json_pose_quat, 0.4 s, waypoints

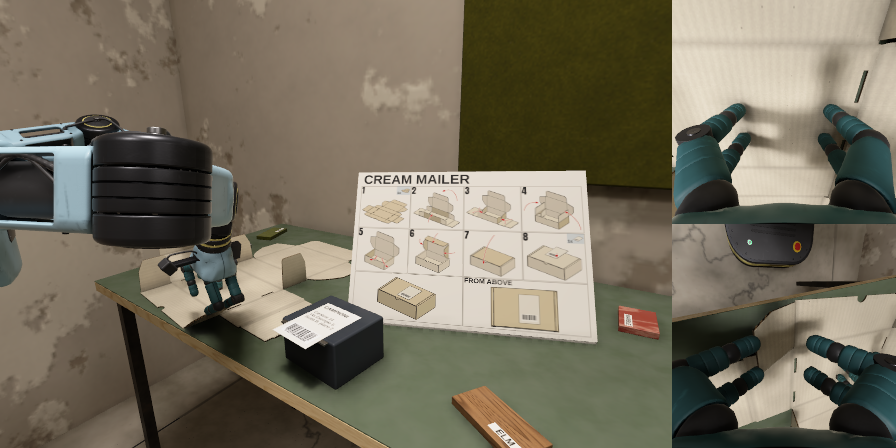R 371 -161 49, 0 33 -94, -1 94 33, 40, tips 19 -29 113, 19 28 113, -19 28 112, -19 -29 113. L 477 34 16, 1 0 -100, -1 100 0, 81, tips 19 49 131, 19 -48 131, -19 -47 131, -19 48 131. Base. Camera 90 -826 374, 66 71 -26, 73 -69 -4
{"right": {"position": [0.371, -0.161, 0.049], "rotation": [0.001, -0.003, 0.985, 0.170], "gripper": 0.040, "thumb": [0.019, -0.029, 0.113], "index": [0.019, 0.028, 0.113], "middle": [-0.019, 0.028, 0.112], "ring": [-0.019, -0.029, 0.113]}, "left": {"position": [0.477, 0.034, 0.016], "rotation": [0.003, -0.004, 1.000, 0.000], "gripper": 0.081, "thumb": [0.019, 0.049, 0.131], "index": [0.019, -0.048, 0.131], "middle": [-0.019, -0.047, 0.131], "ring": [-0.019, 0.048, 0.131]}, "base": [0.000, 0.000, 0.000]}

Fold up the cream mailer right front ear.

{"right": {"position": [0.372, -0.106, 0.075], "rotation": [0.001, -0.003, 0.986, 0.169], "thumb": [0.019, -0.029, 0.112], "index": [0.019, 0.028, 0.112], "middle": [-0.019, 0.029, 0.112], "ring": [-0.019, -0.028, 0.112]}, "left": {"position": [0.477, 0.036, 0.002], "rotation": [-0.001, -0.004, 1.000, -0.002], "gripper": 0.087, "thumb": [0.019, 0.052, 0.131], "index": [0.019, -0.051, 0.131], "middle": [-0.019, -0.051, 0.131], "ring": [-0.019, 0.051, 0.131]}, "base": [0.000, 0.000, -0.001]}
